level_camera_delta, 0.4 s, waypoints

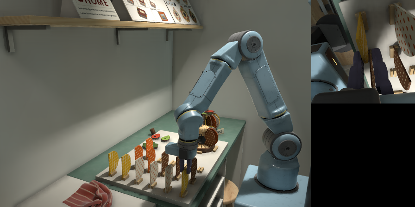R 110 472 853, 1 100 0, -89 1 46, 13. Base. Camera 581, 0 26 97, 100 0 0

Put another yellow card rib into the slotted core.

R498501500500500500487 B500500500
